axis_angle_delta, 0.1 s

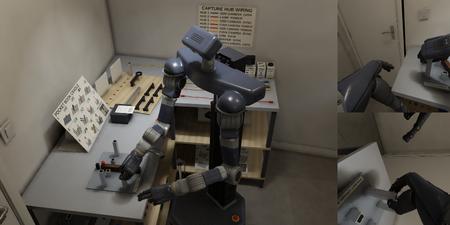R 542 -19 109, 47 -49 -73, 71 71 -3, 15, tips 15 31 124, 23 61 125, 7 61 125, -10 43 56, -22 42 51. L 501 175 118, 15 -58 -80, -95 15 -28, 96, tips 15 12 123, 23 -106 124, 6 -106 125, -10 -40 66, -21 -39 60. Base. Camera 925 1011 1260, -44 -67 -60, -82 57 -5

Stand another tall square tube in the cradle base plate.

right position: 0.0 0.0 -0.2; rotation: 0.10 0.99 0.03 0.1; gripper: 0.0; thumb: 0.3 1.7 -0.5; index: -0.2 -1.0 -0.3; middle: -0.1 -0.7 -0.3; ring: 0.0 0.0 0.0; little: 0.0 0.0 0.0
left position: 0.0 0.0 0.0; rotation: 0.93 0.37 0.01 0.1; thumb: 0.0 0.0 0.0; index: -0.1 0.0 0.0; middle: 0.0 0.0 0.0; ring: 0.0 0.0 0.0; little: 0.0 0.0 0.1
base: 0.0 0.0 0.0
